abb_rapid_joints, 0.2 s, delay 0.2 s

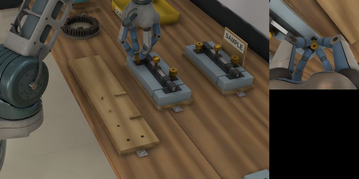R joints -3 -40 34 77 -1 69 -59, 559 320 68, 0 0 -100, -22 97 0, 25, tips 0 -22 158, 23 0 158, 0 22 157, -23 0 158. Torso joints 507. Base. Camera 335 -836 730, 15 81 -57, 99 -16 3
MoveAbsJ [-2.7,-40.2,33.9,77.2,-0.7,68.9,-59.4], vmax, fine, tool0;
g_MoveTo 25.4;
Set_thumb [0.0,-22.5,157.6];
Set_index [22.9,0.0,157.7];
Set_middle [0.0,21.9,157.1];
Set_ring [-22.6,0.0,157.6];
Set_torso [507.2];
Set_base [0.0,0.0,0.0];

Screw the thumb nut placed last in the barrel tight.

MoveAbsJ [0.8,-44.7,35.8,74.0,-0.6,70.4,-112.4], vmax, fine, tool0;
g_MoveTo 25.7;
Set_thumb [0.0,-22.6,157.6];
Set_index [22.4,0.0,157.2];
Set_middle [0.0,21.8,157.3];
Set_ring [-22.2,0.0,157.8];
